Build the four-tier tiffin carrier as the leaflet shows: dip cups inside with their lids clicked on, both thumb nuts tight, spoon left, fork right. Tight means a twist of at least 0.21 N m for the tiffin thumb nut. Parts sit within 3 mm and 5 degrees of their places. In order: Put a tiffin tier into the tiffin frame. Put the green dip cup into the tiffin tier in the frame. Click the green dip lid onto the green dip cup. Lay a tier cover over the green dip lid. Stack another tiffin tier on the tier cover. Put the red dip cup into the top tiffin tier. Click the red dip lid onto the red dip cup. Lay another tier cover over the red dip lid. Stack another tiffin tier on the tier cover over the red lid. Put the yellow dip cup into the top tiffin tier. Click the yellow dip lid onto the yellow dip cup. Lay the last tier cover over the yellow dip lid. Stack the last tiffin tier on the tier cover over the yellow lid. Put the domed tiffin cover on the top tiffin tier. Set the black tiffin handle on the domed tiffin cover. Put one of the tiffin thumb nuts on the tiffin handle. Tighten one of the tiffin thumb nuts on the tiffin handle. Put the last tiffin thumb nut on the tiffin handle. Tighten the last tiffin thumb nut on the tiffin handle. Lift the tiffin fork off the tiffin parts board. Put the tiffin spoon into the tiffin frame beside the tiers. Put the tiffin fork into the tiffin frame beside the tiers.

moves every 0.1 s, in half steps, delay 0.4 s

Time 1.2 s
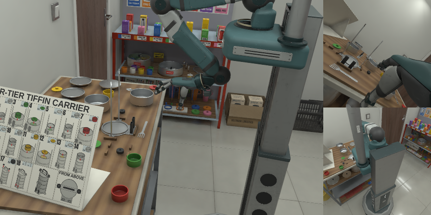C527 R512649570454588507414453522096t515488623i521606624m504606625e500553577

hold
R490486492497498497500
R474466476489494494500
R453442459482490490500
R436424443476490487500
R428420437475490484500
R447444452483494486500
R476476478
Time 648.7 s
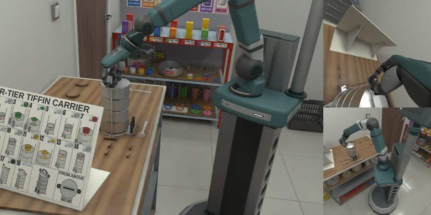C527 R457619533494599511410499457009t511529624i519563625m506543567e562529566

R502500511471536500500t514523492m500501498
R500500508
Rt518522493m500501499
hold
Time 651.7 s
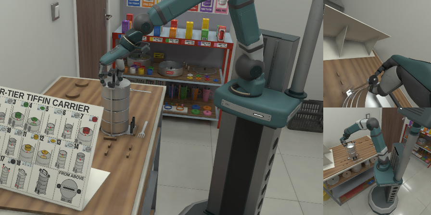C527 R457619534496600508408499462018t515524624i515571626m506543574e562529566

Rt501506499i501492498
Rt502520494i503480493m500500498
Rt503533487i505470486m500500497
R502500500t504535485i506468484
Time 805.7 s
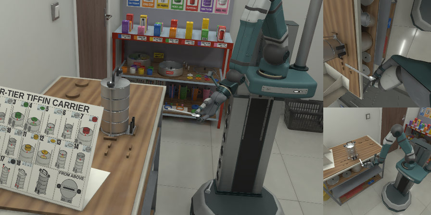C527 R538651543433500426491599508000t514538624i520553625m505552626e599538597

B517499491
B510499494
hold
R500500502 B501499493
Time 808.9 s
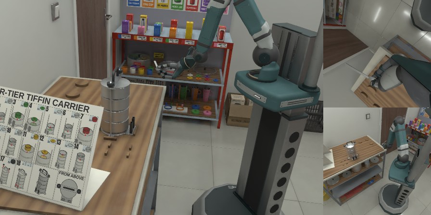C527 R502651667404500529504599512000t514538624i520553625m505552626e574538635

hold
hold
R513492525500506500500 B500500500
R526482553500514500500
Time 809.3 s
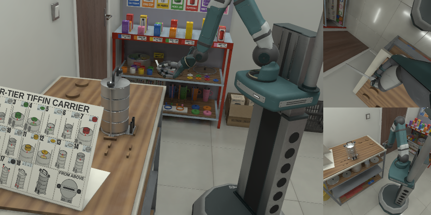C527 R503651668404500529504599511000t514538624i520553625m505552626e575538636

R536476571500518500500
R543476577500520500500
R548478580500522500500
R550482580500522500500t502512496m500495497
R552488581500522500500
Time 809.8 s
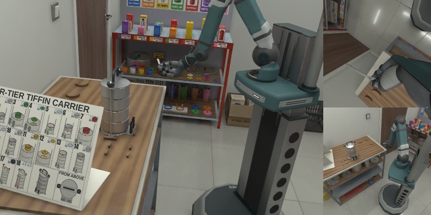C527 R505649673406500534504599511000t514538624i520553625m505552626e577537637

R554494581498522498500
R557506580497522495500
R557518576493522492500
R557534569490522490500
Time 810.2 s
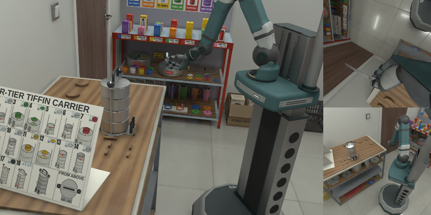C527 R514645688412500547506599511000t515537624i520553625m505552626e584534640

R556546563488520489500
R553556556488518487500
R553562550486516487500
R550566543484516486500
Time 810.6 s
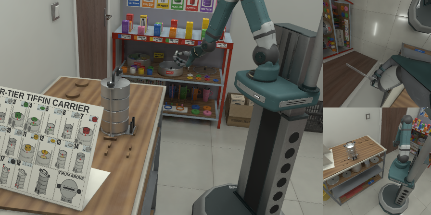C527 R525646704420504560511599507000t515537624i520553625m505551625e588534645

R551570540483514486500
R550574533483514486500
R549576529483512486500
R549576527481512486500
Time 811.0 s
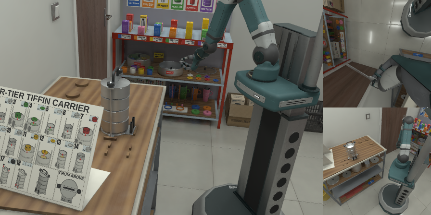C527 R537659717430518569520598495000t515537624i520553625m505551625e586540657

R552574525479514485500
R555574522477514485500
R555572518477512485500
R554572514475512484500
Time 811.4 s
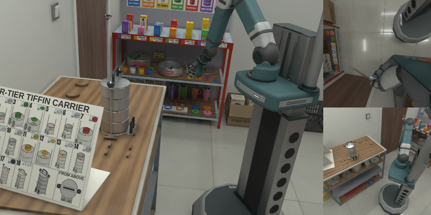C527 R546673723438531572527595483000t515537624i520553625m505551625e585546665

R555572510472514486500
R554572505472512486500
R555572502472512486500
R554568497472512486500
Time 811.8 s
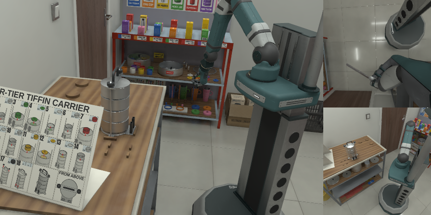C527 R557689728448549570535587465000t515537624i520553625m505551625e585555675

R552566495470510487500
R549562492470510487500
R547560490470510487500t500512496m500497498
R544558487470510489500
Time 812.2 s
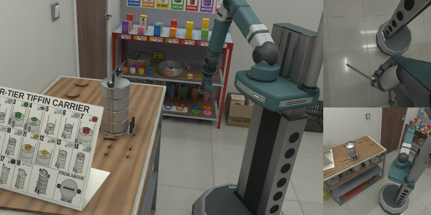C527 R569707728461568562539573444000t515537624i520553625m505551625e588568686

R542556485470510489500
R541550482470508489500
R539548480470508489500
R537546479470508489500
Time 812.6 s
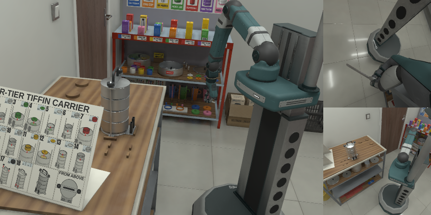C527 R579719726471582550541558429000t515537624i520553625m504551625e590576691

R536542477469508491500
R536538477469508491500
R534536477469508491500
R532534474469508491500
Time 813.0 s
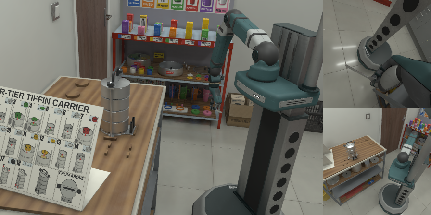C527 R588730722480593532539537416000t515538624i520553625m504552625e594589697

R529530471469508491500
R529528469469506493500
R528526467469506493500
R526522467471506494500
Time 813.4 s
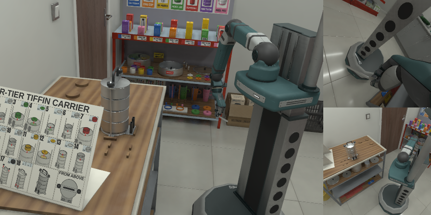C527 R596739717487599511536515408000t514538624i520553625m504552625e598602700

R521516468475504495500
R513508478484502497500
hold
hold
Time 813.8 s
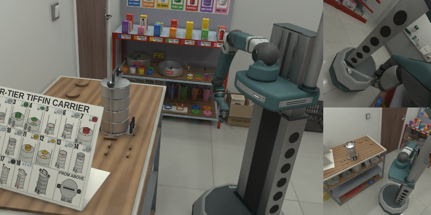C527 R602745710493599489531492405000t514538624i520553625m504552625e602616701

hold
hold
hold
hold
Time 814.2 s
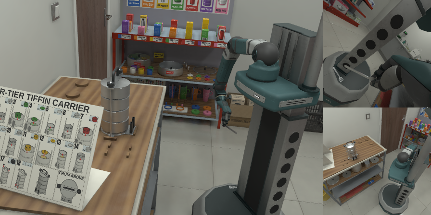C527 R605747705495597477529480406000t514538624i520553625m504552625e604623701

R500502500
R500508500e500508500
R500518500e500518500
R500528500e500528500
R500538500e500536500
R500546500e500546500
R500552500e500552500
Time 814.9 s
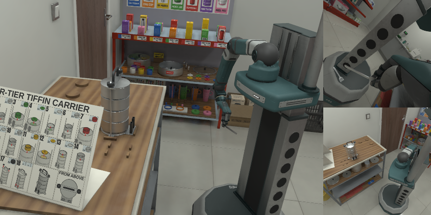C527 R605748705495597477529480406000t514538624i520553625m504552625e604624701

R500556502e500556498
R500554500e500554498
R500546500e500544500
R500544500e500544500
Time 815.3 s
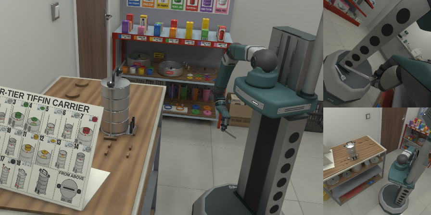C527 R605756705495597477529480406000t514538624i520553625m504552625e604632701

R500542500e500542500
R500544498500500500500e500544500
R500542500e500540500
R500544500e500544500
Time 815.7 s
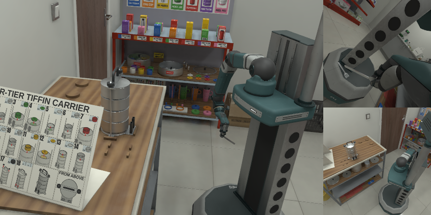C527 R605767705495597477529480406000t514538624i520553625m504552625e604643700

R500542500e500540500
R500544498e500544500
R500542500e500542500
R500544500e500544500
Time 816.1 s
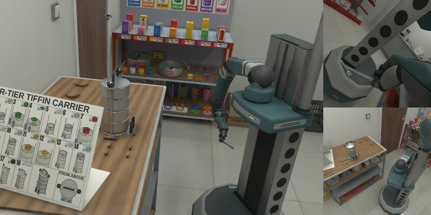C527 R605777705495597477529480406000t514538624i520553625m504552625e604654700

R500544500e500542500
R500546500e500546500
R500544500e500544500
R500542500e500542500
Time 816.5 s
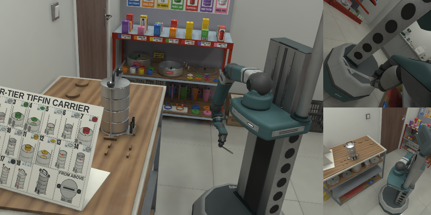C527 R605785705495597477529480406000t514538624i520553625m504552625e604661700

R500542500e500540500
R500546500e500544500
R500548500e500548500
R500544500e500544500
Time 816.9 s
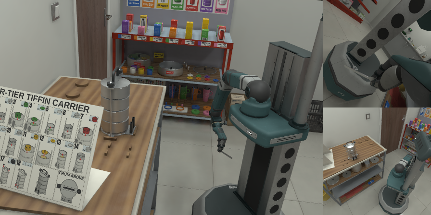C527 R605795705495597477529480406000t514538624i520553625m504552625e604670700

R500536500e500536502
R500528500e500526502
R500518500
hold
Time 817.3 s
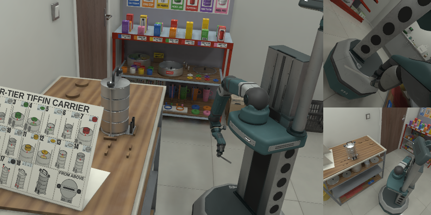C527 R605804705495597477529480406000t514538624i520553625m504552625e604679700

hold
hold
hold
R509504477498502500500t502512496m500496499
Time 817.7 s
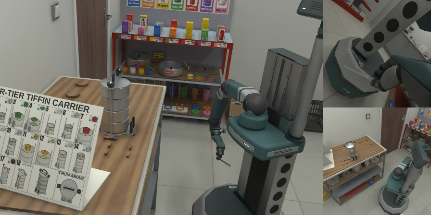C527 R605809705495597477529480406000t514538624i520553625m504552625e604685701

R516508454494502499500
R521510439490504500500
R524512438490504500500
R524512436490506498500
R522510435490506498500
